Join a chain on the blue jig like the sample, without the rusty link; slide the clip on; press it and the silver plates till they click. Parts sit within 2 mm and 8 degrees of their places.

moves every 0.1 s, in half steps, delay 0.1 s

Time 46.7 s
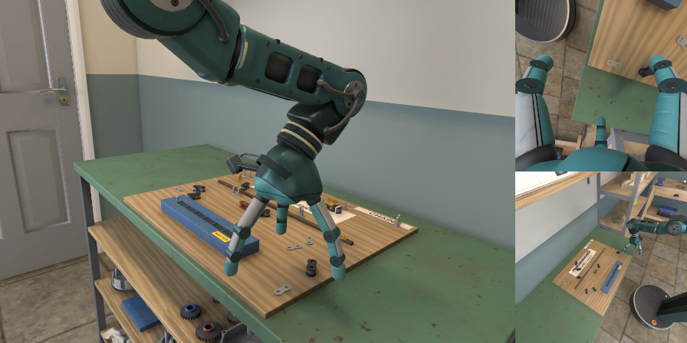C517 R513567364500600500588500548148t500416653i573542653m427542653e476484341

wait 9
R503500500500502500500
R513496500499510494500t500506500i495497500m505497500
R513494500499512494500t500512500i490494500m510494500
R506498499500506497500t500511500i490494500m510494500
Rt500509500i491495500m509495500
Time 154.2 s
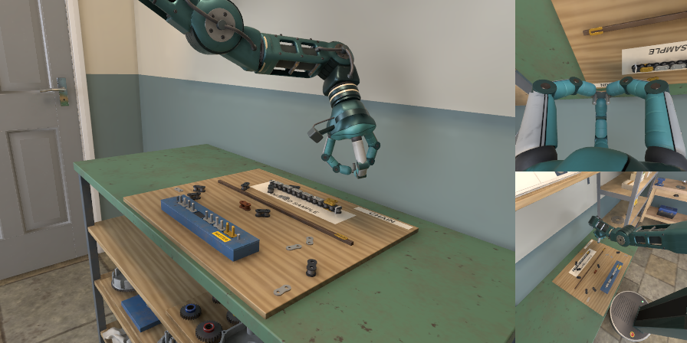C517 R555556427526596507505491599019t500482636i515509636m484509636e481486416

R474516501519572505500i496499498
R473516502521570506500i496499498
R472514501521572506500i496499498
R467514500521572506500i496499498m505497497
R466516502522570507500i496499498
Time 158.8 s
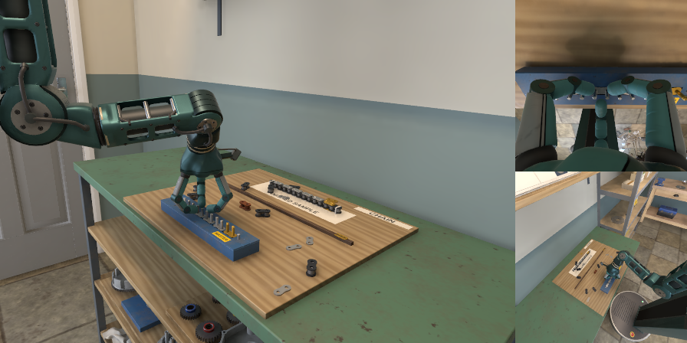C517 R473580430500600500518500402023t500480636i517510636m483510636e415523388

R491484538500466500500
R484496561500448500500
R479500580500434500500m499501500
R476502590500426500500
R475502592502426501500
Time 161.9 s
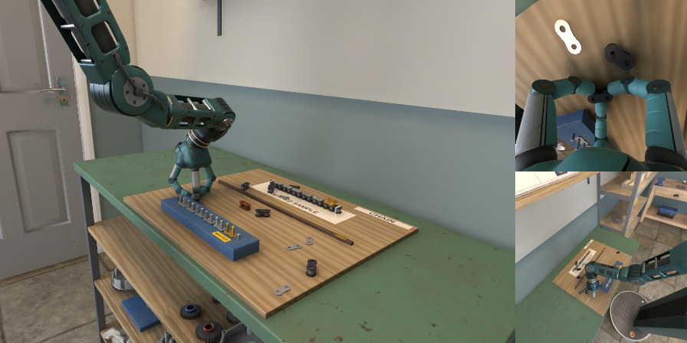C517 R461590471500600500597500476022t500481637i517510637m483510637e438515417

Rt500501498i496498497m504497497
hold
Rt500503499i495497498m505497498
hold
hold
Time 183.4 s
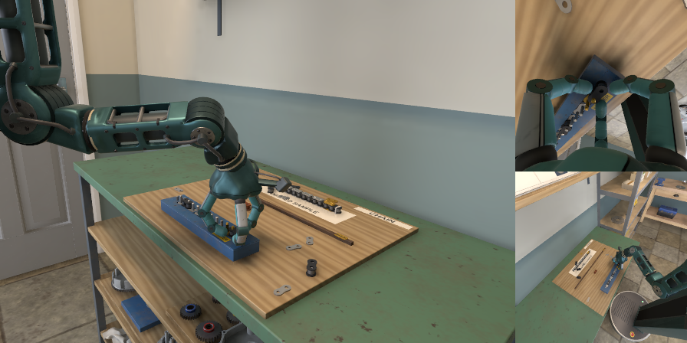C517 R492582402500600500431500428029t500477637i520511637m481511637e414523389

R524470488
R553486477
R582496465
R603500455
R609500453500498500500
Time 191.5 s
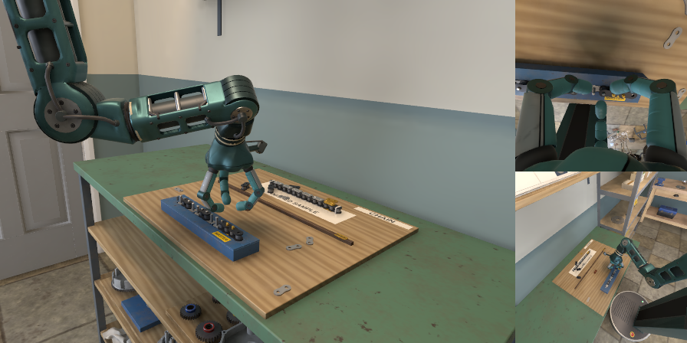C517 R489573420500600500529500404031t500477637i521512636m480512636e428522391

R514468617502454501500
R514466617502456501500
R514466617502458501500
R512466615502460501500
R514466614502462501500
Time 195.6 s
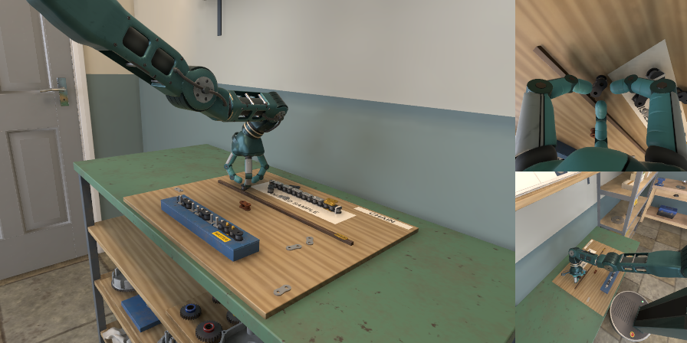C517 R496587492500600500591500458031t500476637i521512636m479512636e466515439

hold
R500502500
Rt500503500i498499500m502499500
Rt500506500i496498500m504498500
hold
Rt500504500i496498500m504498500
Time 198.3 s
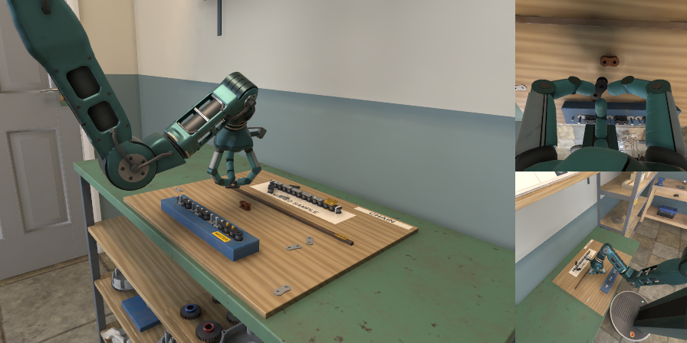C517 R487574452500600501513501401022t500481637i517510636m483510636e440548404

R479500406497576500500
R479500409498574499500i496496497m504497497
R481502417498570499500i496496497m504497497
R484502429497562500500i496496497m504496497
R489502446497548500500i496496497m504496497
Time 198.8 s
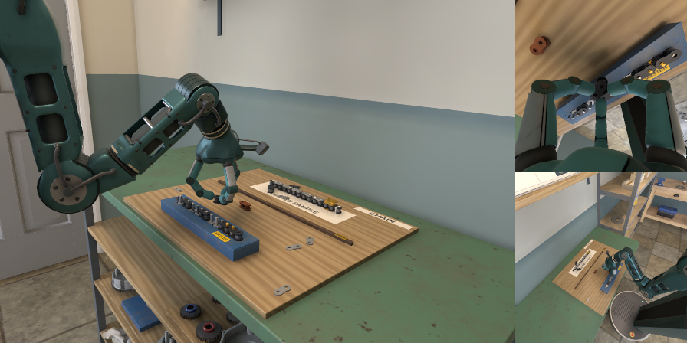C517 R482574426500600501445501416022t500481637i517510636m483510636e421552391

R494504465497532500500i496496497m504496497
R497506480497518500500i496496497m504496497
Ri497496497m504496497
Ri497496497m503496497
Ri497496498m503496497
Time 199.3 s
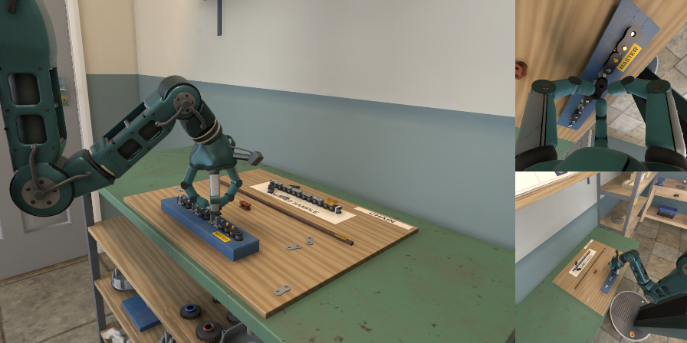C517 R480574417500600500424500435022t500481637i517510636m483510636e414552388

Ri497496498m503496497
Ri497496498m503496497
R498504499i497496497m503496497
R498506499i497496497m503496497
R498508499i497496497m503496497
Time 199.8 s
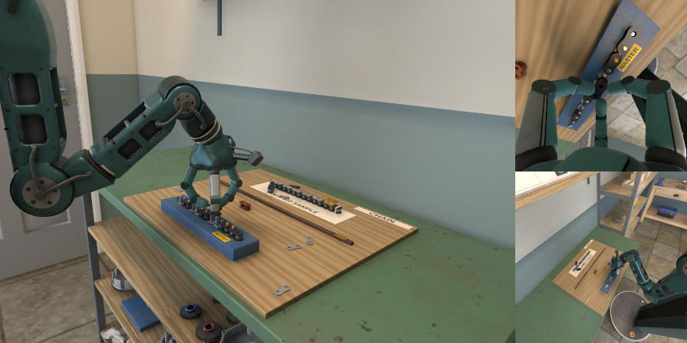C517 R480575418500600500425500434022t500481637i517510636m483510636e414552388

R500508500i497496498m503496498
R500508500i497496498m503496498
R500506500i497496498m503496498
R500504500i497496497m503496497
Ri497496497m503496497
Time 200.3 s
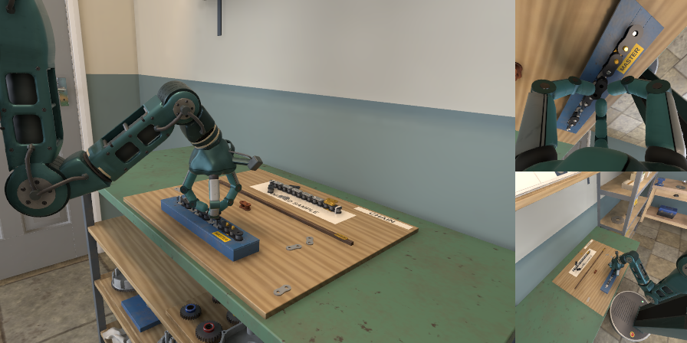C517 R480577417500600500425500434022t500481637i517510636m483510636e413552388

Ri497496497m503496497
Ri497496498m503496498
R500502500i497496498m503496498
R500506500i497496498m503496498
R500512500i497496498m503496498
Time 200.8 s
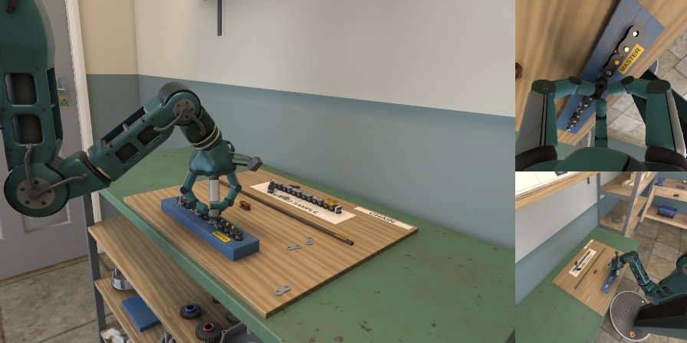C517 R480577417500600500425500434022t500481637i517510636m483510636e412552388

R500516500i497496498m503496498
R500516500i497496497m503496497
Ri497496497m503496497
Rt500502499i498497498m502497498
Rt500501500i500499500m500499500
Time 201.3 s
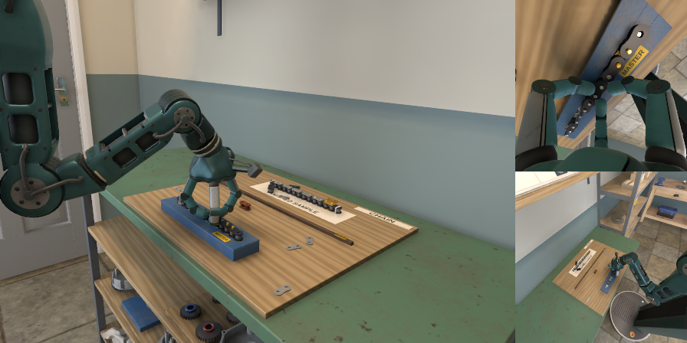C517 R480580417500600500425500434022t500481637i517510636m483510636e411552387

Rt500499500i501500500m499500500
Rt500498500i502501500m498501500
Rt500497500i502501500m498501500
Rt500497500i503501500m497502500
Rm498501500
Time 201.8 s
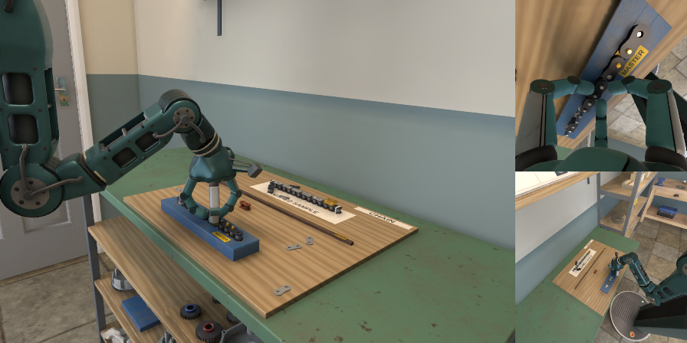C517 R480580417500600500425500434026t500479637i518511637m482510636e411552387

hold
hold
hold
R500480500
R500462500
R500456500
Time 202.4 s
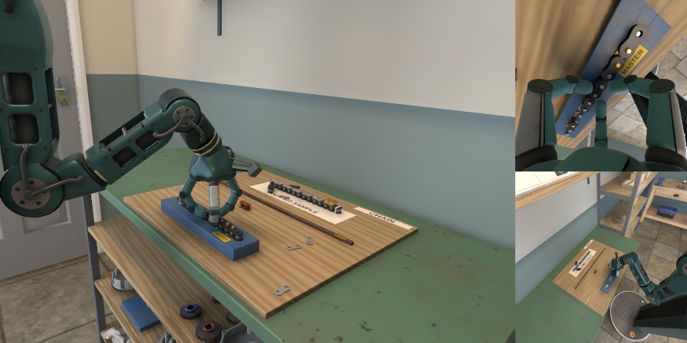C517 R480579417500600500425500434029t500477637i520512637m480511636e412552387

R500458500
R500474500
hold
hold
hold
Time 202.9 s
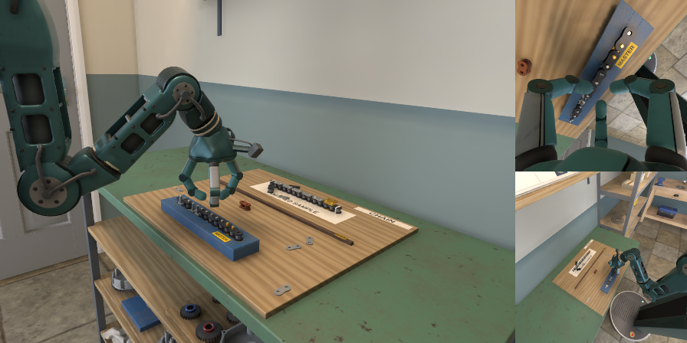C517 R480570417500600500425500434029t500477637i520512637m480511636e417553389

Rt500503502i499500502m500500502
Rt500517507i500500511m500500511
Rt500535508i496498520m504498520
Rt500548499i495497521m505497521
Rt500541491
Rt500524491
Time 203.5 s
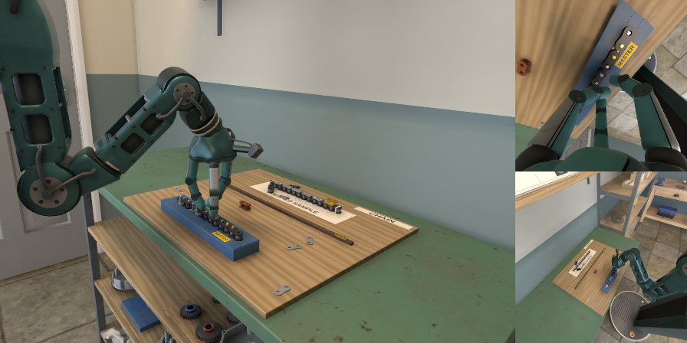C517 R480571417500600500425500434028t500524642i519511661m481511660e417553389

Rt500511494i495497500
Rt500502499i497498499m503498499
Rt500494504i493496491m510494490
Rt500480512i497498475m506497475
Rt500470516i503502459m498501460
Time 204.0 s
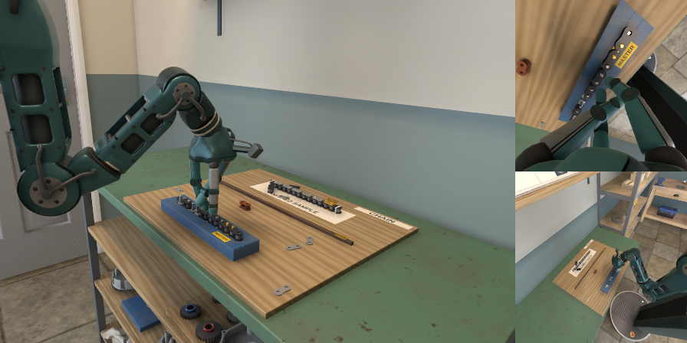C517 R480571417500600500425500434018t500530639i510506656m491505656e417553389

Rt500477510i508505464m489506461
Rm492504476
Rt500484509i501501485m500500483
Rt500492503i502501494m498501496
Rm499501497
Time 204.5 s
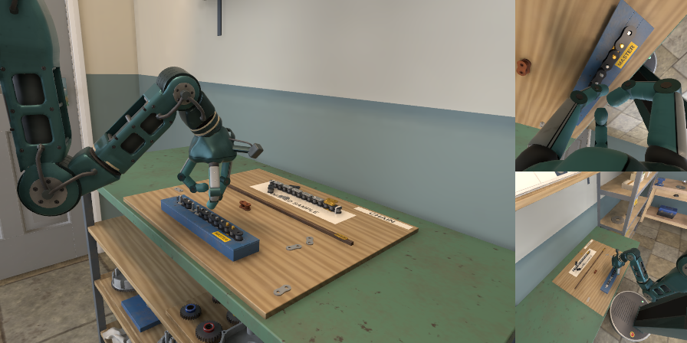C517 R480571417500600500425500434011t500505651i516509615m484509614e417553389

R509494515501492498500
R526484538502476497500
R545476563504460495500
R561472582503450492500
R567468590503446492500
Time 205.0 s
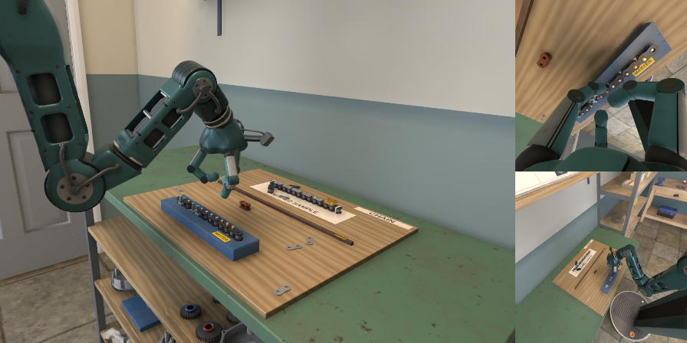C517 R489566430503600502445504416009t500500653i517510613m483510612e430551395

R568466592505446491500
R566464591505448491500
R566464591505448491500
R568466592504450488500
R568466592504452488500
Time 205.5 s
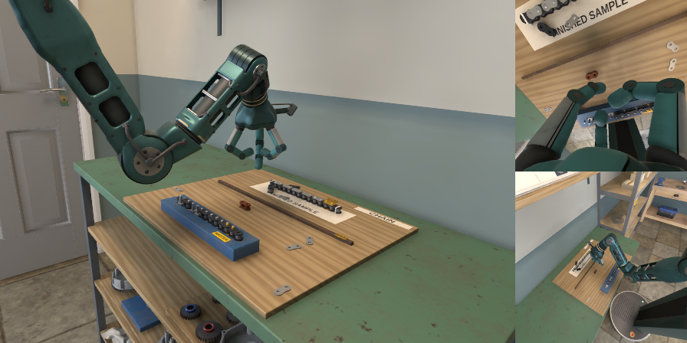C517 R505557453509599507488508401009t500500653i517510613m483510612e450544406

R568466592501452488500
R568466592501454488500
R567466590503456487500
R564468584501458486500
R557472577500462487500
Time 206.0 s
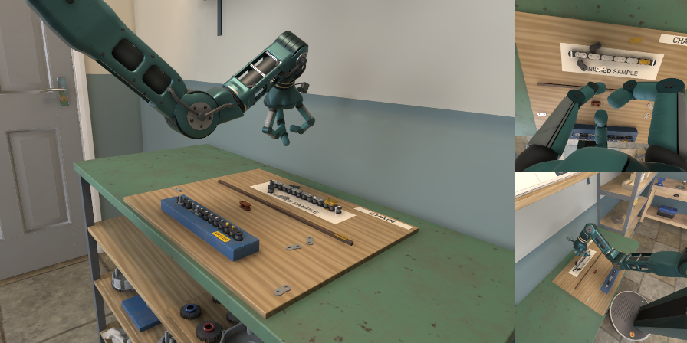C517 R523548479515598513532507406009t500500653i517510613m483510612e469525422

R545478563500470490500
R530484540500482493500
R513492515501492496500
hold
R501500498
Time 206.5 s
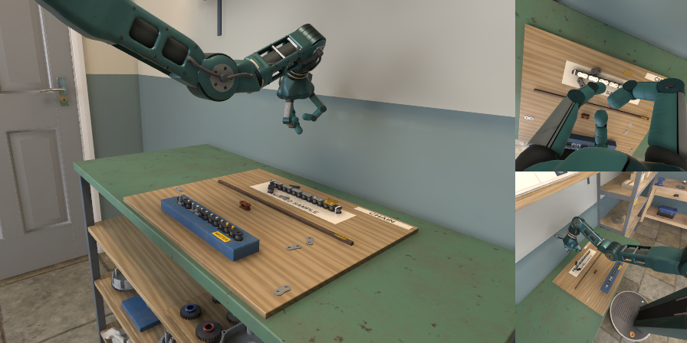C517 R532544491518597516550504414009t500500653i517510613m483510612e478508431

hold
hold
hold
R500502500
R500508500e500508500
R500520500e500520500
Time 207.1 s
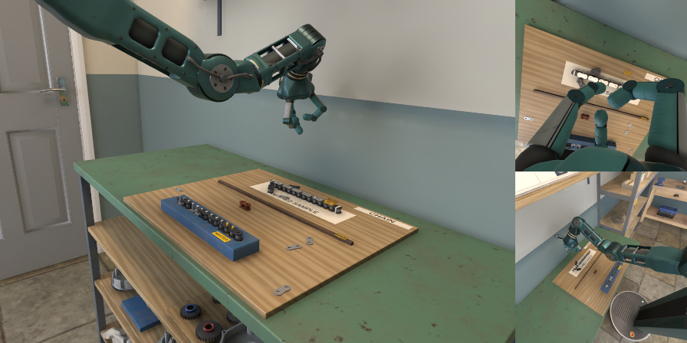C517 R532544491519597516550505414009t500500653i517510613m483510612e478509431

R500534500e500534500
R500546500e498542499
R500550500e498544499
R500548500e498542499
R498540499e500540500
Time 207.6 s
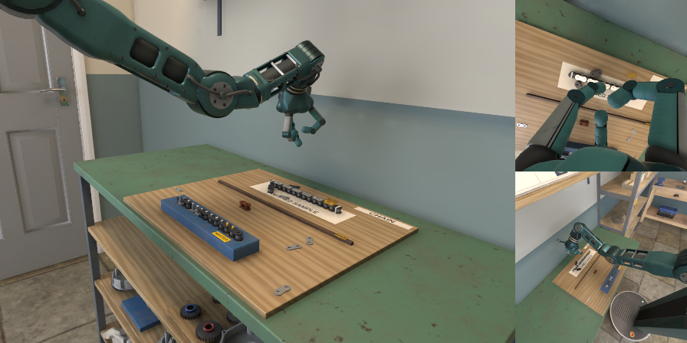C517 R532554491519597516550505414009t500500653i517510613m483510612e478518431

R498536499e500538500
R500536500e501536498
R500534500e503534500
R500536500e502536501
R500536500e502538501
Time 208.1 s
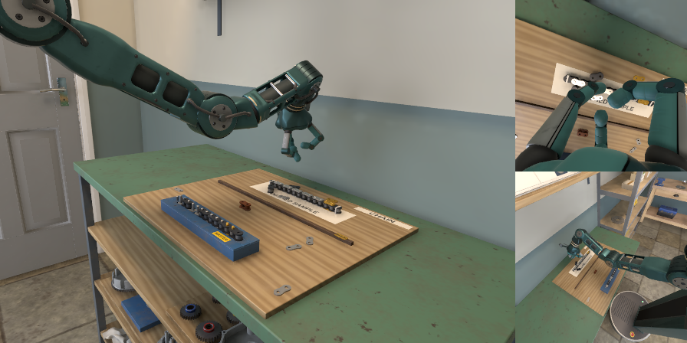C517 R532565491518597516550505414009t500500653i517510613m483510612e478528431

R500538500e500540500
R500534500e502538501
R500524500e504532501
hold
hold
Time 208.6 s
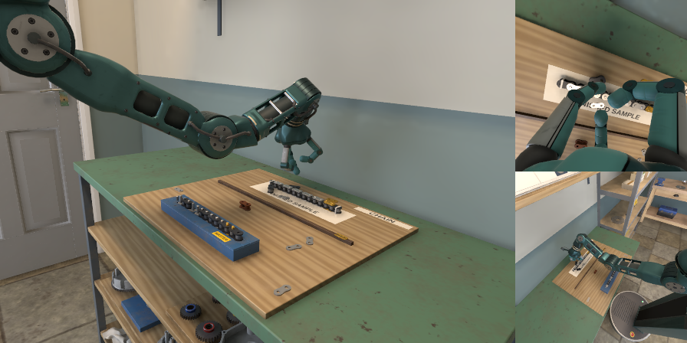C517 R532574491518597516550505414009t500500653i517510613m483510612e478538431

hold
hold
hold
R501520498
R503538500502502501500
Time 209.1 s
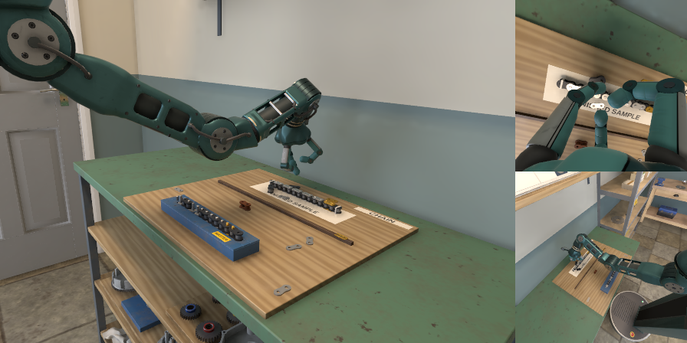C517 R532574491518597516550505414009t500500653i517510613m483510612e478539431

R501536498
R500526500
R500520500
R500516500
hold
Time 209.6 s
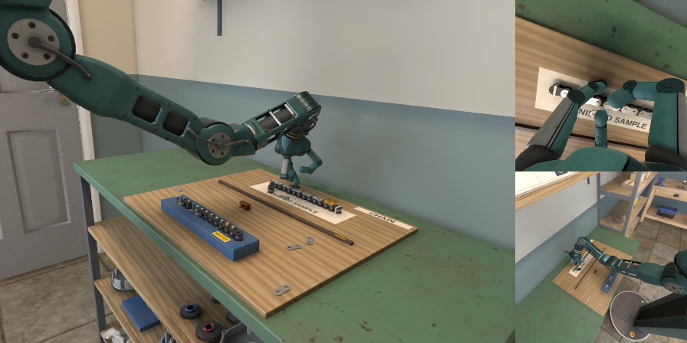C517 R532582491518597516549505413009t500500653i517510613m483510612e477541430

hold
R500502500
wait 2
R500504500
R503506500
R510506497
R519506495
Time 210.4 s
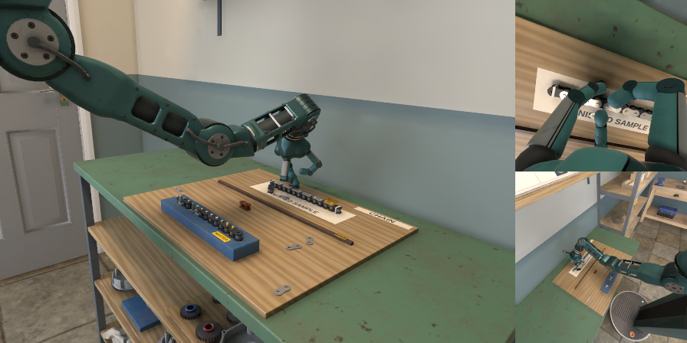C517 R532583491518597517550506413010t500501652i517510613m483510612e477541430

R528506494t500498501
R528506494
R525506494
R525506494
R528506494498498499500
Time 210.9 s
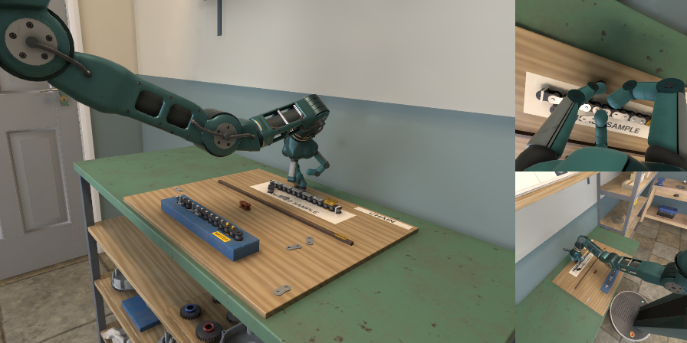C517 R538583489518597517550506413010t500501652i517510613m483510612e481535430

R528506494
R528506494t500498502
R525506494
hold
R505504496
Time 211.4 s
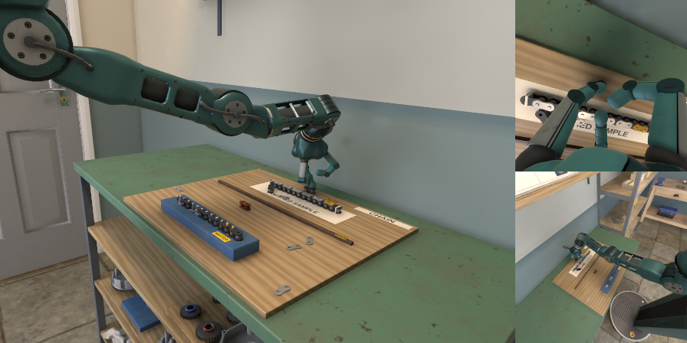C517 R544583488518597516551505414010t500500653i517510613m483510612e486524430

R501496498
R501486498
R502476501
R500474500t500501499
R500484500
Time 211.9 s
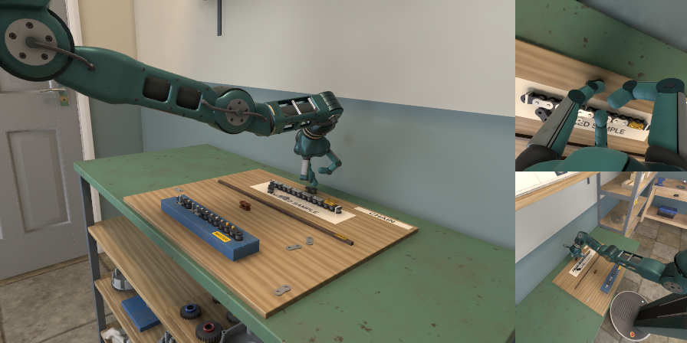C517 R545580488518597516550505414010t500499654i517510613m483510612e486524430

R500496500
hold
hold
R500486500
R500470500
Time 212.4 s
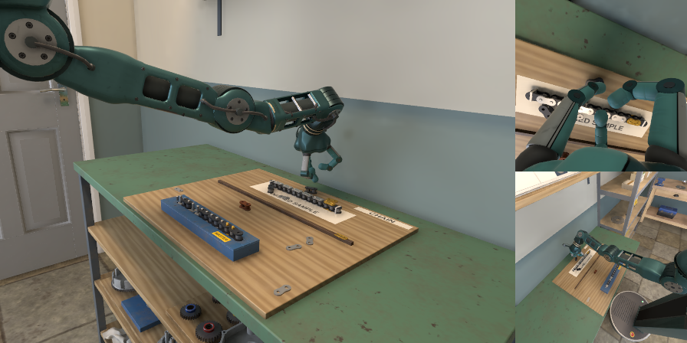C517 R545578488518597516550505414009t500500653i517510613m483510612e486524430

R500464500
R500468500
R500480500
hold
hold
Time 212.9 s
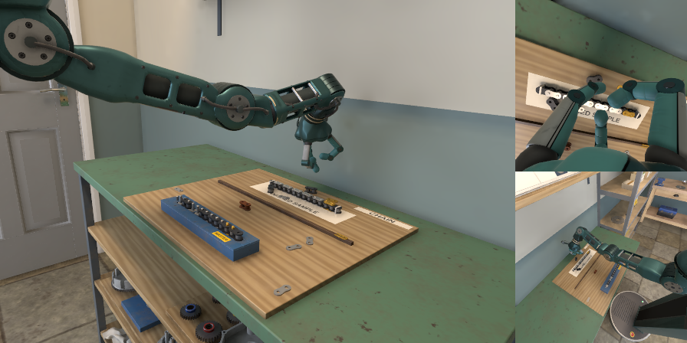C517 R545570488519597516550505414009t500500653i517510613m483510612e487522430

hold
Rt500496501i501501504m499501504
Rt500477507i509505522m491505522
Rt500452508i530517538m470517538
Rt500434502i544526535m456526535
Rt500442494i547527518m453527518
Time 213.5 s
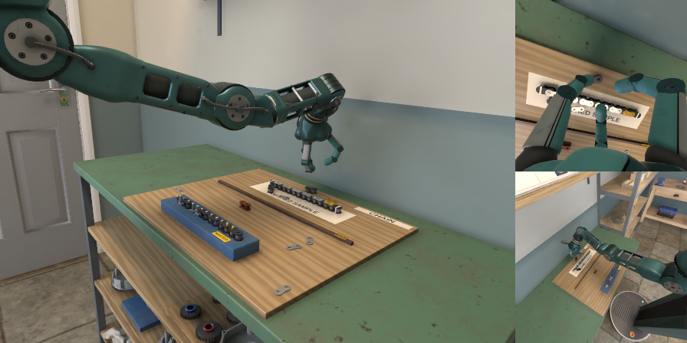C517 R545570488518597516550505414056t500467661i533519643m467519643e487522430

Rt500464493
Rt500481494
Ri505503499m495503499
hold
R500500500503496492500t500505499i495497500m505497500
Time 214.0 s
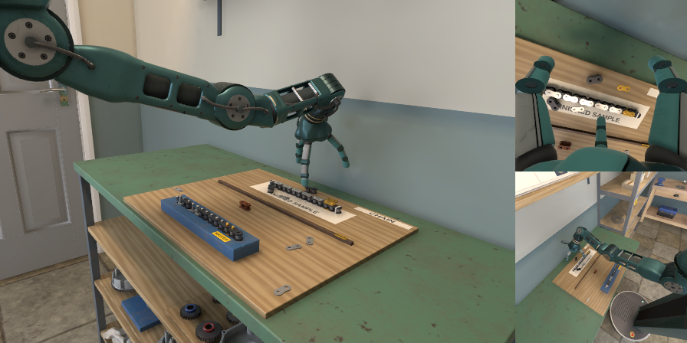C517 R545570488518597516550505414148t500417653i573542653m428542652e487522430

R498500499510490480500t500511500i489494500m511494500
R495502496517482465500t500513500m511494500
R494504498518470451500t500510500i491495500m510494500
R494504498513458444500i491495500m510494500
R496502499499450446500t500504500i490494500m510494500
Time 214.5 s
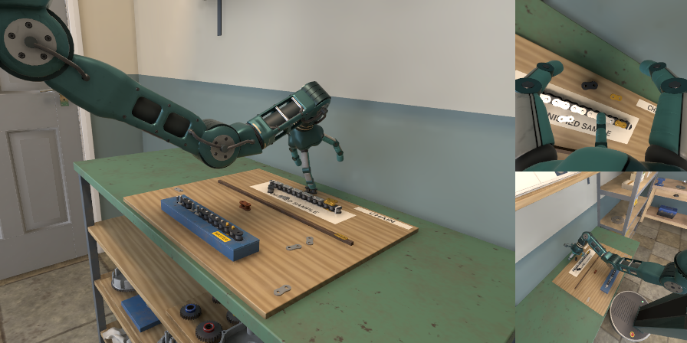C517 R545571488542585533566497425122t500431653i561535653m440534653e480541426

R497502500485446448500t500504500i491495500m510494500
R499502502475446451500t500506500i491495500m510494500
R499502502471448452500t500508500i490494500m510494500
R496502502464448455500t500509500i490494500m510494500
R496500502460448457500t500509500i490494500m510494500
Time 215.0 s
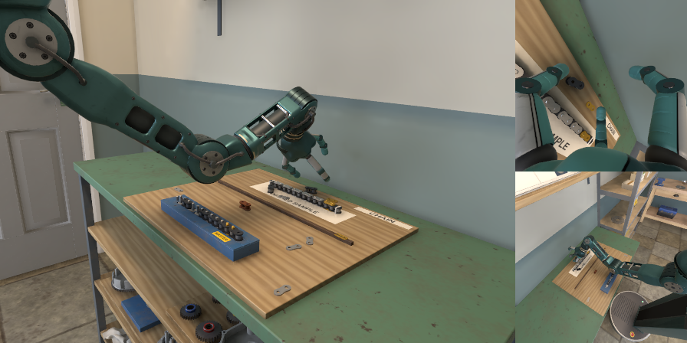C517 R545571488559567546581446476090t500441653i545526653m457525653e474549425

R499498502459450458500t500509500i490494500m510494500
R499500502456452459500t500508500i490494500m510494500
R499500502454452457500t500509500i489494500m511494500
R498500503455452460500t500512500i489494500m511494500
R499500502452452463500t500512500i489494500m511494500
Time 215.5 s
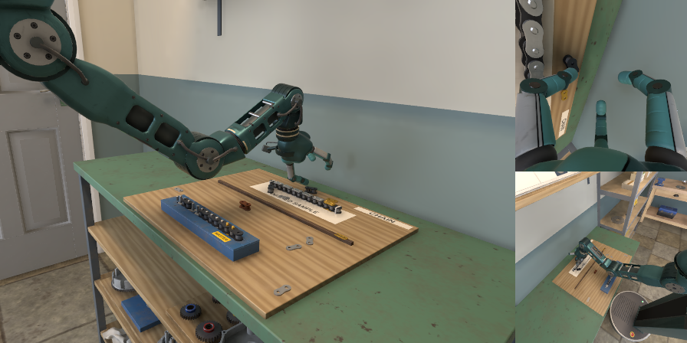C517 R544570489562562549549421537058t500455653i530517653m472516653e470549430

R499500502449452468500t500513500i490494500m505497500
R500500503446452471500t500513500i495497500m505497500
R500498503445450476500t500513500i496498500
R500498503445448480500t500507497i490494496m510494496
R500498503444448485500t500502500i499499500m501499500
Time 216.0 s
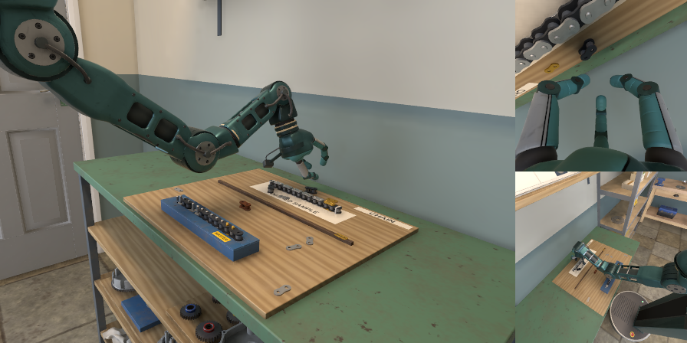C517 R544570489556569546505441581033t500473653i521512653m479512653e468547435

R499498502445448490500t500502500
R500498503446446494500i504502501
R500498503447442500500t500503500
R500498503450442507500
R502498504452442513500
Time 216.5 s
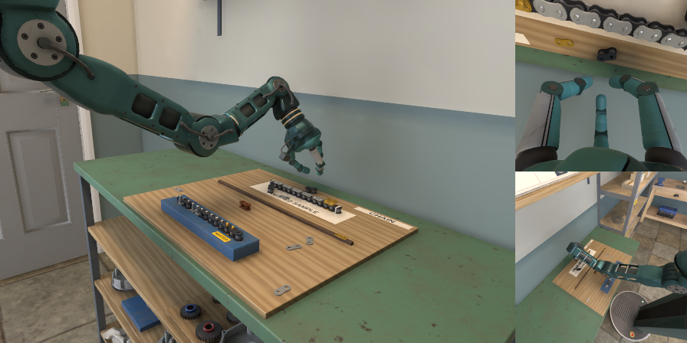C517 R544570489539586532455488588029t500476652i520511652m480511653e469540441

R502498504456438514500
R500498503462436514500
R500500503466432512500
R500500503473430509500
R502500501477428510500
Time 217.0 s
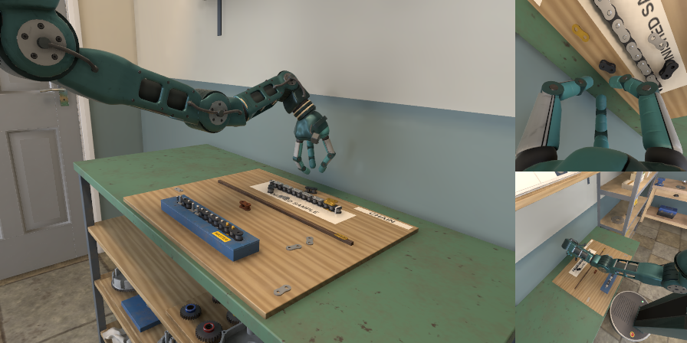C517 R544571490514598512412507546029t500477652i520512652m480511653e473527445

R502498501480430510500
R502498501484436511500
R499500502489446511500
R500506500494464508500
R500522500498484503500
